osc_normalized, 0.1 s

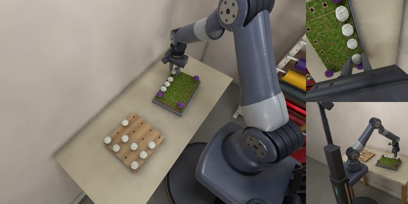R 525 -213 91, 0 0 -100, 99 13 0, 28. Base. Camera 228 332 770, 33 -40 -86, -78 -63 -1

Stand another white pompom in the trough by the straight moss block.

[0.006, 0.000, -0.019, 0.000, 0.000, 0.000, 0.65, 0.000, 0.000, 0.000]
